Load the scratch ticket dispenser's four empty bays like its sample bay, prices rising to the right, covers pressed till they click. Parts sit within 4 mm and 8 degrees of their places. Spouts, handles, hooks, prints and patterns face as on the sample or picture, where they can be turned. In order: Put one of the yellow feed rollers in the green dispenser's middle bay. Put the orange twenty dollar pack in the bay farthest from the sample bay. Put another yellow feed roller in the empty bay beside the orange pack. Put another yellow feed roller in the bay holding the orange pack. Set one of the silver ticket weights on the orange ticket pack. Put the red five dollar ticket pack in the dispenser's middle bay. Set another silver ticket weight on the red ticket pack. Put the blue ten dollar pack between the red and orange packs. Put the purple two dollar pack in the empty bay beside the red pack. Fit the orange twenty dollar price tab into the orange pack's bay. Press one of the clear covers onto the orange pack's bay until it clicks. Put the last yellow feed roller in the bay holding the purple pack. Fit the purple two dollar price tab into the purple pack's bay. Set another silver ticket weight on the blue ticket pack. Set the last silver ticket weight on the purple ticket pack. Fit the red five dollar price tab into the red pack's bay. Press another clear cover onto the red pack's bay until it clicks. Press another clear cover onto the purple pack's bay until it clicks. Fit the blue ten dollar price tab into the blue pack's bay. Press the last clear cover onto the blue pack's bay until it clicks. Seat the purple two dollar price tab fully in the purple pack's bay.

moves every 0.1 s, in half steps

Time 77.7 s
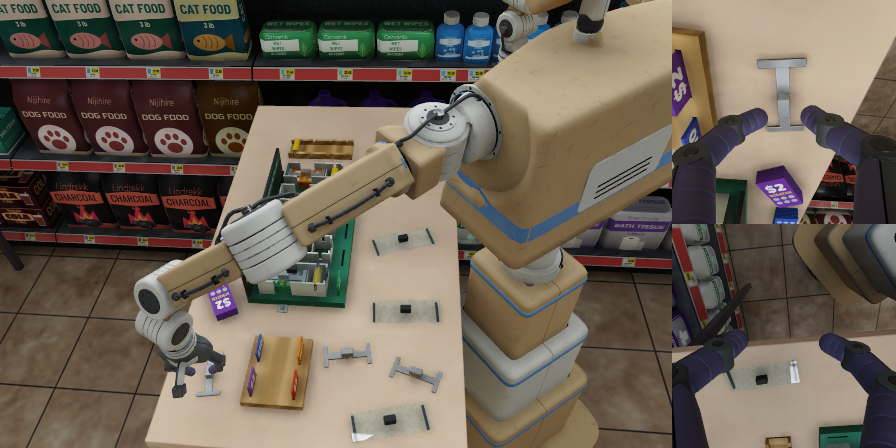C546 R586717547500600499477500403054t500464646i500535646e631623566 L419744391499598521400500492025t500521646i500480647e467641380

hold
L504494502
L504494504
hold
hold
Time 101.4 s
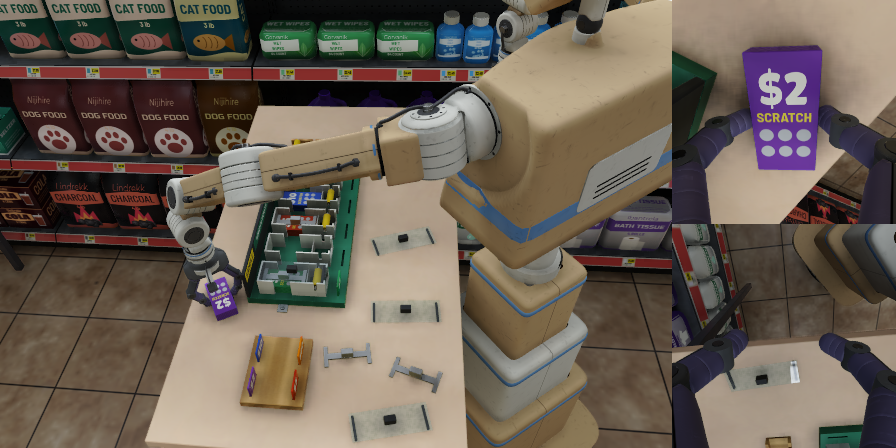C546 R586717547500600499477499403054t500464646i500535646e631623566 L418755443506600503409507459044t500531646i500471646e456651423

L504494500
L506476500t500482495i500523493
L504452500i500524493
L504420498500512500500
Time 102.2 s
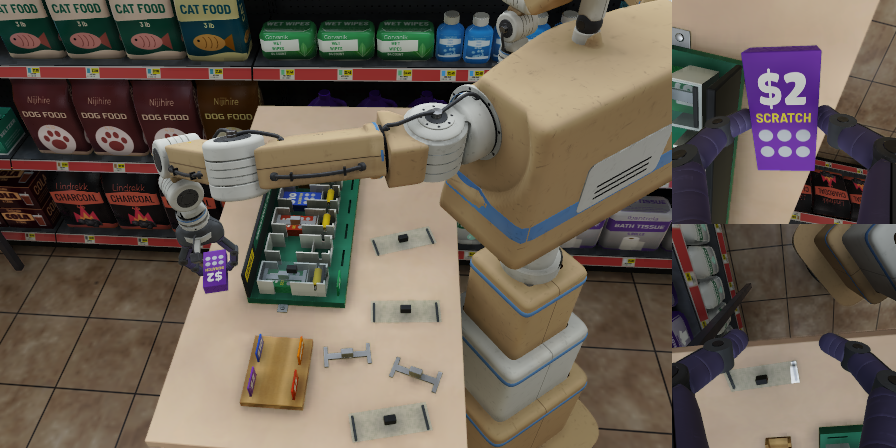C546 R586717547500600499477499403054t500464646i500535646e631623566 L419733444505600502401505484042t500530646i500471646e454635412

L562454541498596502500
L571480548498596502500
L571490550498596500500
L571494548498596500500e498484536
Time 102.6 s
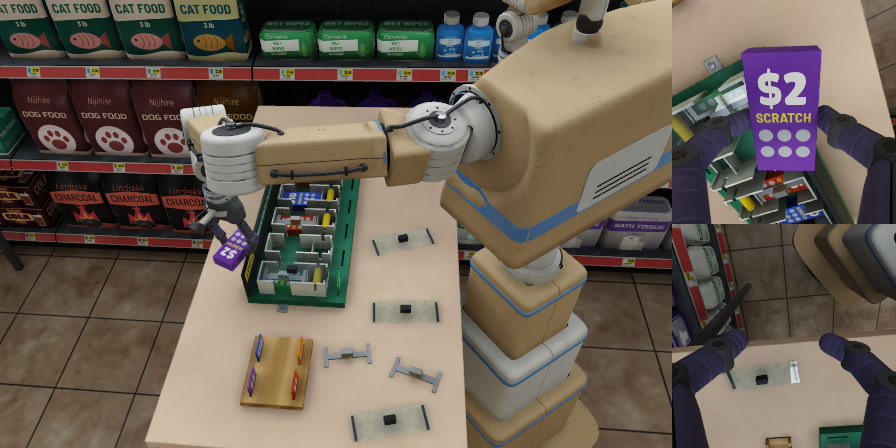C546 R586717548500600499477499403054t500464646i500535646e631623566 L433725454502600498418503557042t500530646i500471646e454632413

L571496548498594500500
L573498550498594498500
L577502552496592496500
L575524552496588496500
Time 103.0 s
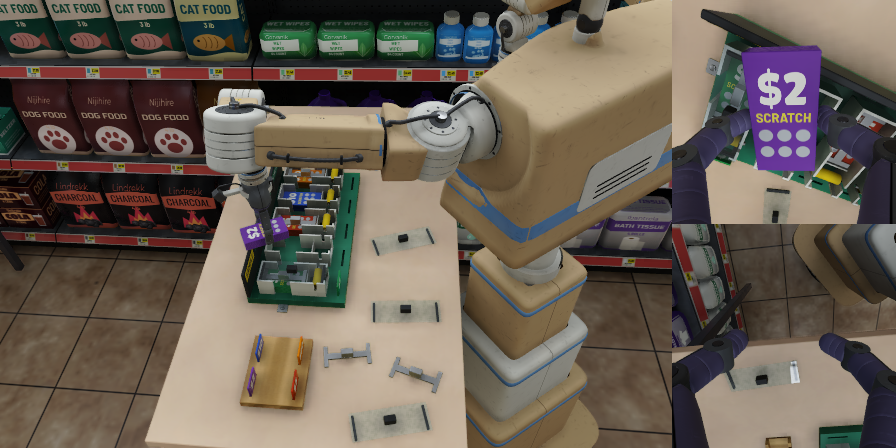C546 R586717547500600499477500403054t500464646i500535646e631623566 L446725463501600495464505593042t500530646i500471646e454629422

L565550544498576498500
L544558528500550498500
L521548511500520498500
L508530502
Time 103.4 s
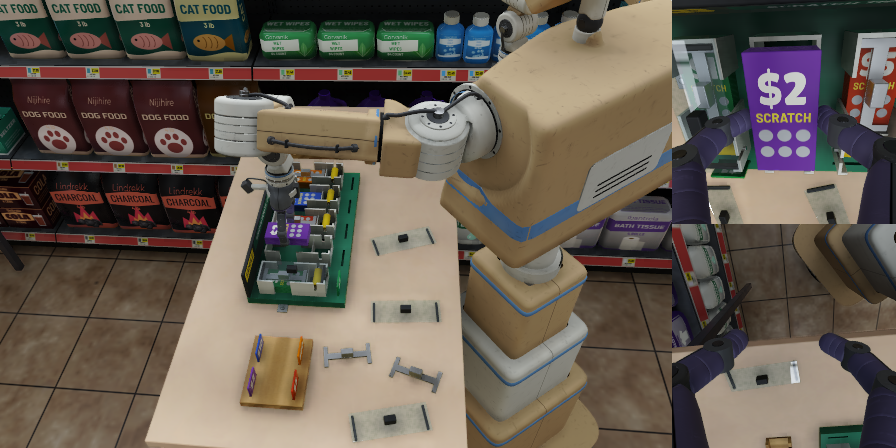C546 R586717548500600499477499403054t500464646i500535646e630623566 L457736471499600493510507599042t500530646i500471646e455633433

hold
hold
hold
L502498498e500510500
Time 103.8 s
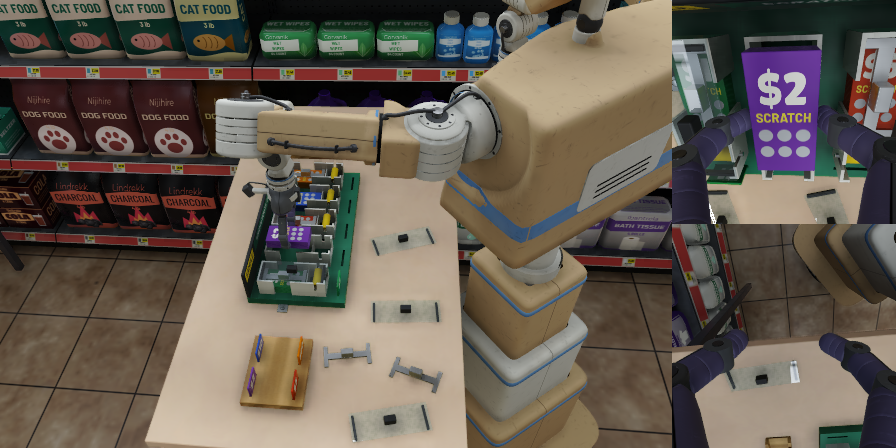C546 R586717547500600499477500403054t500464646i500535646e631623566 L457738471500600493509507599042t500530646i500471646e455634433

L502500498502500502500e498514496
L500502496e500514492
L502506498
L502508498
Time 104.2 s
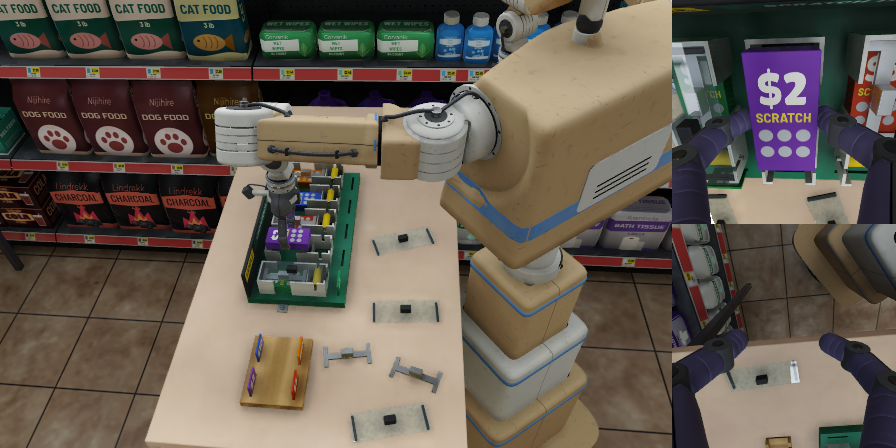C546 R586717547500600499477499403054t500464646i500535646e631623566 L456739471499600494509506599042t500530646i500471646e455637432

L504508500
L504508500
L504508500
L502508500
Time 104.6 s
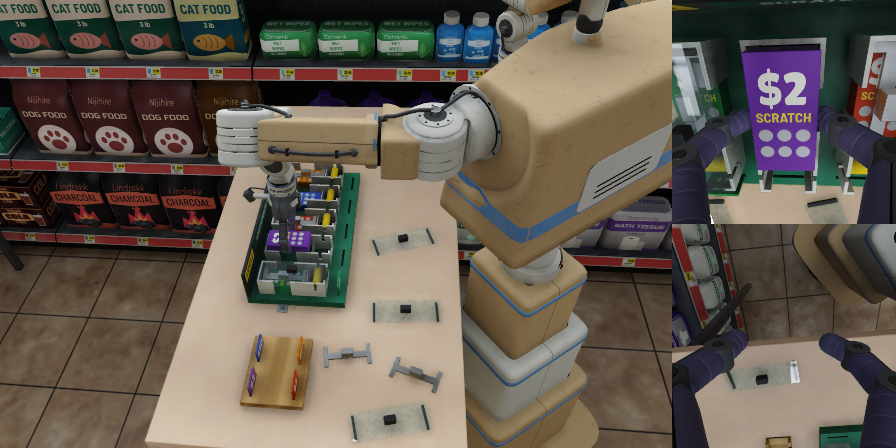C546 R586717548500600499477499403054t500464646i500535646e631623566 L457741471499600494509506599042t500530646i500471646e455638433

L502508498
L502508498
L504508498
L504508500
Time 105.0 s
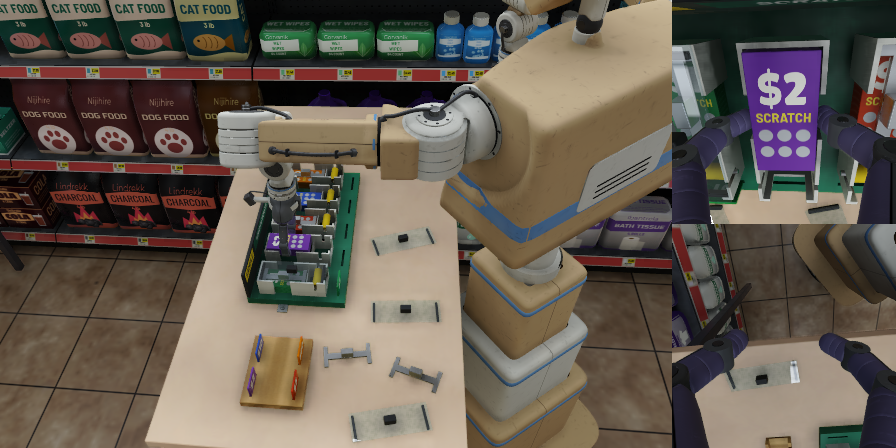C546 R586717547500600499477499403054t500464646i500535646e631623566 L456744471499600494509506599042t500530646i500471646e455640433

L504508500
L502508500
L502508498
L502508498
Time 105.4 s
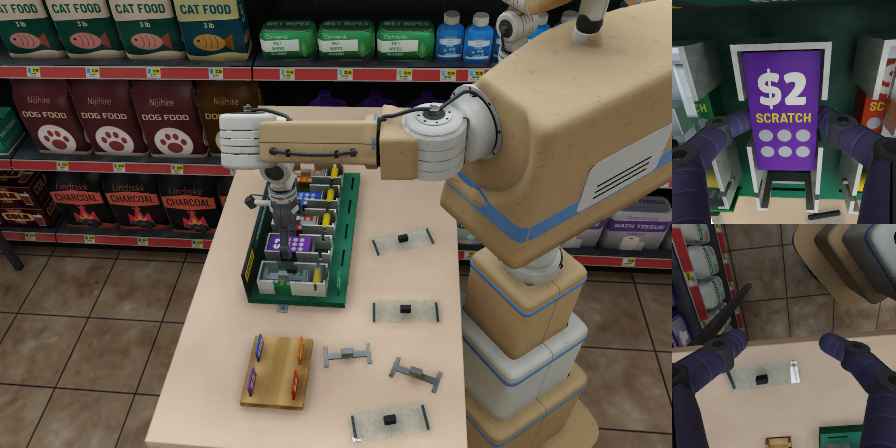C546 R586717548500600499477499403054t500464646i500535646e631623566 L456746471499600494509506599042t500530646i500471646e455641434

L504508500
L504508500
L504508500
L502508498
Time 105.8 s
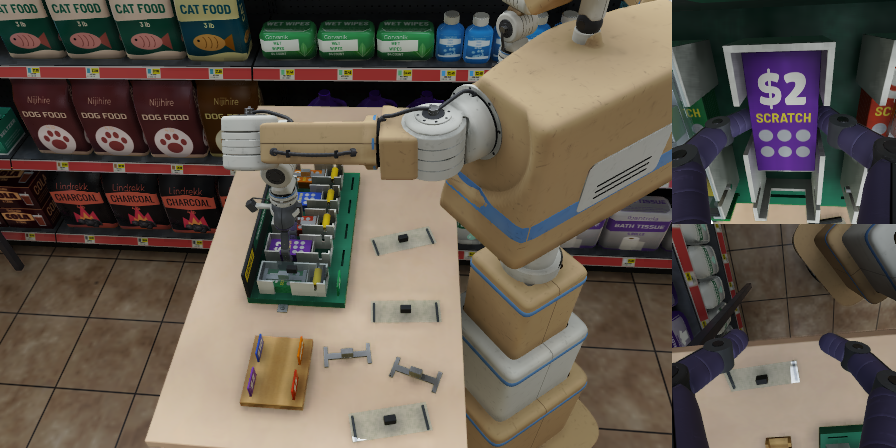C546 R586717548500600499477499403054t500464646i500535646e631623566 L457749471499600494509506599042t500530646i500471646e456643435

L502506498
L502504500
L502502500
hold
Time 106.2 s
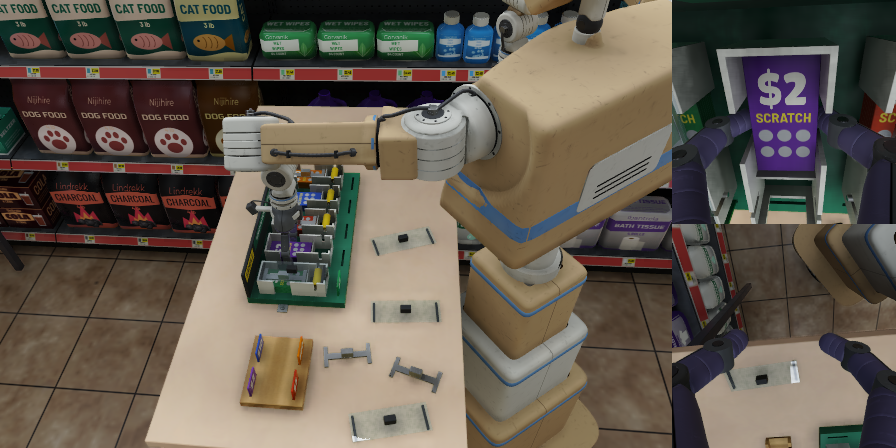C546 R586717547500600499477499403054t500464646i500535646e631623566 L456751471499600494509506599042t500530646i500471646e456644435

hold
Lt500486496i500519495
Lt500495499i500508499
Lt500501500i500499500
Lt500503500i500497500
Lt500505500i500495500
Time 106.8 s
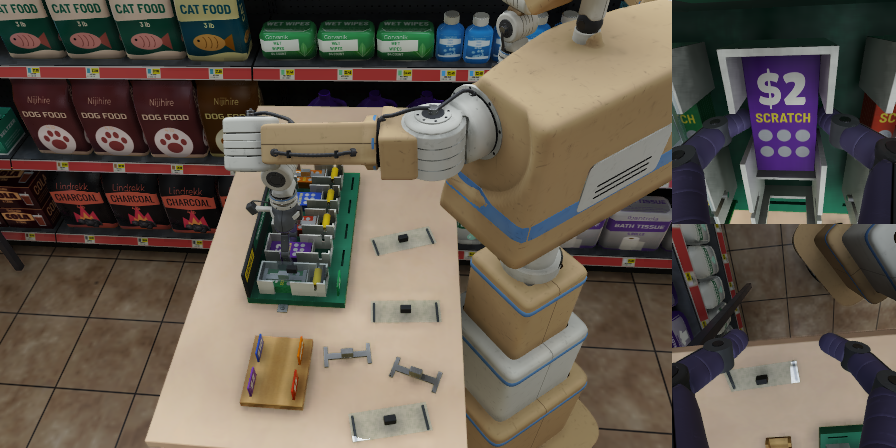C546 R586717548500600499477499403054t500464646i500535646e631623566 L456751471499600494509506599046t500532646i500469646e456644435

hold
L504496500
Li500498500
Li500498500
L502490498i500498500
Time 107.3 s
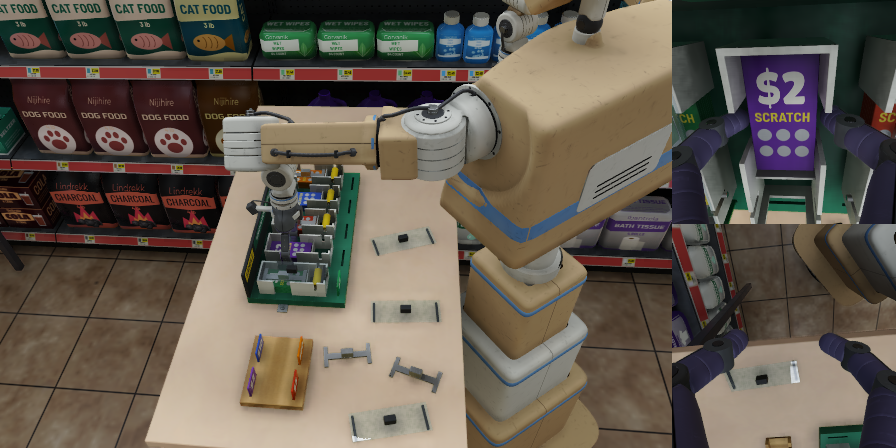C546 R586717548500600499477499403054t500464646i500535646e631623566 L456751471499600494509506599053t500536646i500466646e456644435

L502478498
L504454498i500498500
L504430492502496500500
L508420463500476502500
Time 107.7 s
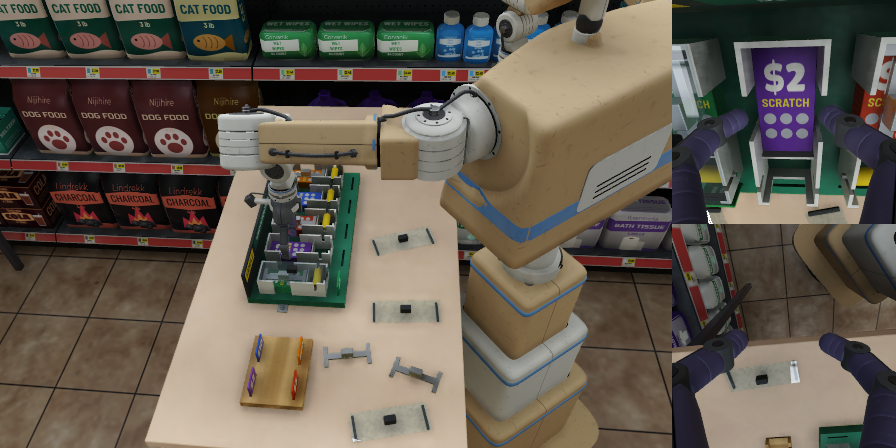C546 R586717548500600499477499403054t500464646i500535646e631623566 L457743471499600495508506599055t500536646i500464646e455639432

L512424429496452504500
L516450399494430504500
L519474381494414506500
L521494377494406508500
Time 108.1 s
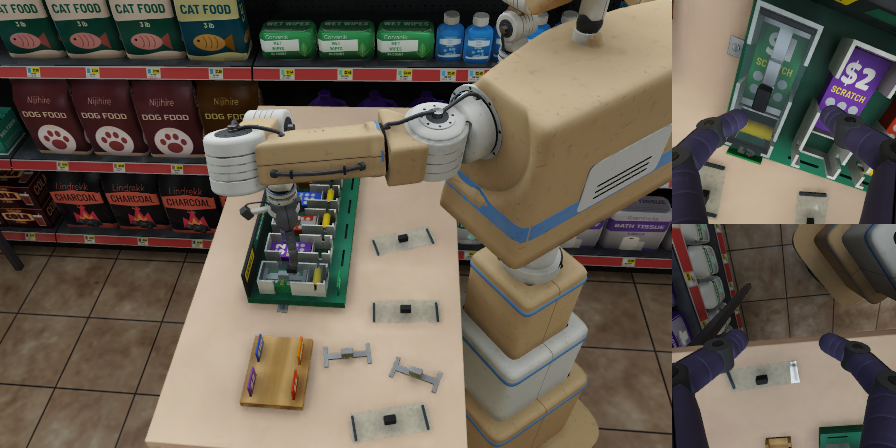C546 R586717547500600499477499403054t500464646i500535646e631623566 L459732455498600493471507596055t500536646i500464646e454636412

L519502381492406508500
L519506383493406510500
L519510381493406512500
L521514379495412512500
